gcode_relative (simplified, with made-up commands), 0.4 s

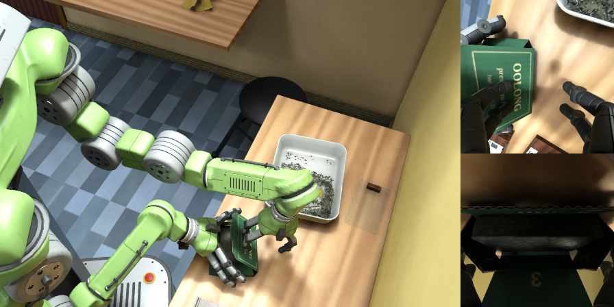R 465 -35 815, 77 -3 -64, 3 100 0, 126, tips 18 -95 132, 18 96 133, -18 96 133, -18 -95 133. L 532 -45 855, -22 1 -98, 98 -4 -22, 69, tips 18 43 147, 18 -42 146, -18 -43 146, -18 43 147. Base. Camera 410 -546 1907, 4 60 -80, 100 -8 0

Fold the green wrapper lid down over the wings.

T1 G91 G1 X-42.6 Y-1.8 Z6.6 A0.3 B2.1 C1.0 S126.1
T2 G91 G1 X-7.7 Y-0.4 Z-24.1 A-0.2 B2.9 C0.2 S71.3
T2 M100 (index) 0.0 -0.1 1.1
